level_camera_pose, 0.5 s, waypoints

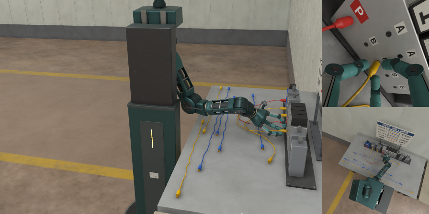R 547 815 1533, 85 44 -27, -6 -45 -89, 27, tips 0 -22 152, 19 11 152, -19 11 152. Base. Camera 874, -1 40 91, 100 4 0
R637704633585544473494455411027t500500500i500500500m500500500 B500500500

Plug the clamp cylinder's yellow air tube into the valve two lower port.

R634706634587541474494455411013t500508500i495497500m507496500
